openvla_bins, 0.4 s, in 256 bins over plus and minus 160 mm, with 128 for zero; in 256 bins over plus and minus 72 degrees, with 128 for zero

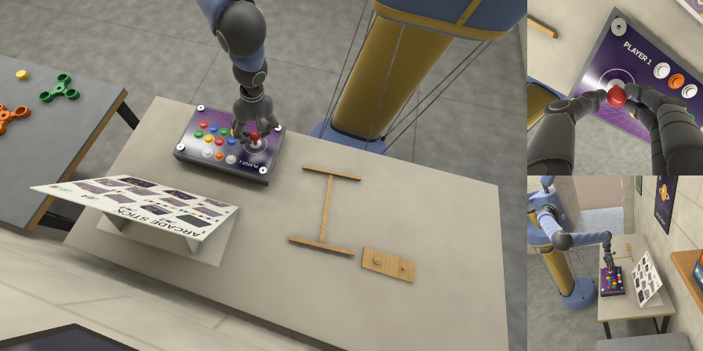R -26 -131 765, 1 39 92, -98 20 -7, 26, tips 0 -25 177, 15 24 178, -15 24 179. Base. Camera 765, -1 -40 -92

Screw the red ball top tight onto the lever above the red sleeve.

128 129 128 129 154 190 16 128 133 125 128 127 127 128 126 127 128 128 128
